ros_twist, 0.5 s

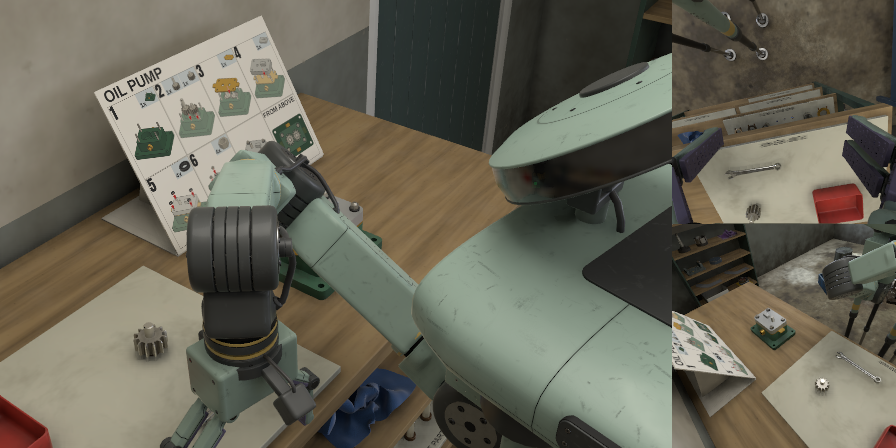R 285 309 214, 0 0 -100, 0 100 0, 120. Base. Camera -154 598 848, 61 -55 -57, -67 -75 1

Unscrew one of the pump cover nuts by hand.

twist: {linear: {x: 0.062, y: -0.067, z: -0.006}, angular: {x: 0.00, y: 0.00, z: -0.86}}
gripper: {position: 0.079}
cmd_vel: {linear: {x: 0.000, y: 0.000}, angular: {z: 0.000}}
